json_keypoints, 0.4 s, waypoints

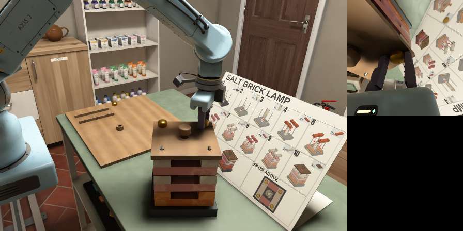R 553 -265 210, 0 0 -100, 84 54 0, 33. Base. Camera 119 -741 544, 51 73 -46, 83 -56 2
{"arm": {"points": [553.9, -265.5, 329.5, 531.0, -279.7, 209.6, 575.7, -250.9, 209.4]}, "base": [0.0, 0.0, 0.000]}

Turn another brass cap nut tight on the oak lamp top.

{"arm": {"points": [542.2, -257.0, 329.3, 539.4, -283.8, 209.4, 543.8, -230.8, 209.3]}, "base": [0.0, 0.1, 0.000]}
